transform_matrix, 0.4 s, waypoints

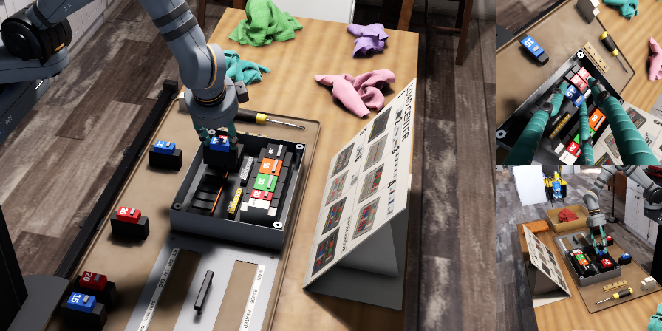R 556 143 973, 0 47 -88, 0 88 47, 51. Base. Camera 836 -934 1837, -15 75 -65, 97 22 3
matrix: -1.000 0.000 -0.002 0.556 -0.001 0.881 0.474 0.143 0.002 0.474 -0.881 0.973; gripper: 0.051
base: 0.000 0.000 0.000

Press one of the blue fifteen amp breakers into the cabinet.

matrix: -1.000 0.000 0.006 0.556 0.003 0.883 0.470 0.152 -0.006 0.470 -0.883 0.944; gripper: 0.012
